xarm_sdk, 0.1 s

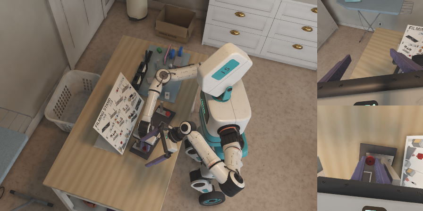R 477 66 48, 0 0 -100, 82 -57 0, 29. L 481 256 389, 75 8 -66, 10 -100 0, 128. Base. Camera 507 923 1780, -7 -56 -83, -100 10 2
right.set_servo_cartesian([477.3, 66.3, 48.0, -180.0, 0.3, 55.5])
right.set_gripper_position(190)
left.set_servo_cartesian([481.3, 256.2, 389.5, -179.6, -48.9, 5.3])
left.set_gripper_position(850)
base.move(0.0, 0.0, 0.0)

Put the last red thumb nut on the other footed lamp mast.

right.set_servo_cartesian([477.1, 66.3, 42.2, -180.0, 0.2, 55.5])
right.set_gripper_position(0)
left.set_servo_cartesian([481.2, 256.2, 389.2, -179.6, -48.9, 5.2])
base.move(-0.2, 0.0, 0.0)
